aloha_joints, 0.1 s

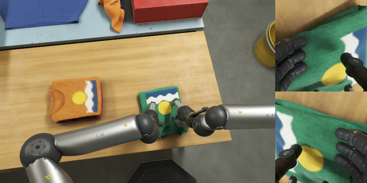R joints 88 29 -110 115 -57 -34 -30, 515 -58 39, 42 16 -89, -84 -30 -45, 52, tips 0 -39 145, 23 29 146, 0 30 146, -23 29 147. L joints 82 31 -103 115 -62 -37 -33, 516 63 40, 43 -15 -89, 84 -30 45, 52, tips 0 39 145, 23 -29 146, 0 -31 147, -23 -29 147. Torso joints 705. Base. Camera 360 150 913, 29 -4 -95, -11 -99 1
[1.437, 0.544, -1.804, 2.011, -1.087, -0.649, -0.577, 0.42, 0.000, 0.039, 0.145, 0.023, -0.029, 0.146, 0.000, -0.031, 0.147, -0.023, -0.029, 0.147, 1.537, 0.505, -1.927, 2.011, -1.003, -0.594, -0.528, 0.41, 0.000, -0.039, 0.145, 0.023, 0.029, 0.146, 0.000, 0.030, 0.146, -0.023, 0.029, 0.147, 0.705, 0.000, 0.000, 0.000]

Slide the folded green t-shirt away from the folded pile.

[1.434, 0.545, -1.806, 2.036, -1.099, -0.664, -0.553, 0.42, 0.000, 0.039, 0.145, 0.023, -0.029, 0.146, 0.000, -0.031, 0.147, -0.023, -0.029, 0.147, 1.533, 0.505, -1.929, 2.038, -1.015, -0.613, -0.502, 0.42, 0.000, -0.039, 0.145, 0.023, 0.030, 0.147, 0.000, 0.031, 0.147, -0.023, 0.030, 0.147, 0.705, 0.000, 0.000, 0.000]
